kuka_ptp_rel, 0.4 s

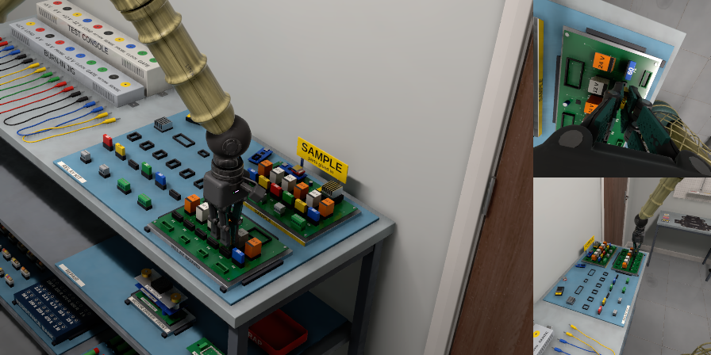R joints 138 25 -26 104 0 -30 57, 615 -614 84, -1 0 -100, -100 5 1, 8. Torso joints 702. Base. Camera -365 -1565 1147, 63 54 -56, 68 -73 6

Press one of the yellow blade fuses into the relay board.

PTP_REL {A1 -1.13, A2 0.19, A3 0.56, A4 -0.17, A5 0.23, A6 0.82, A7 0.05}
GRIP(0.1)
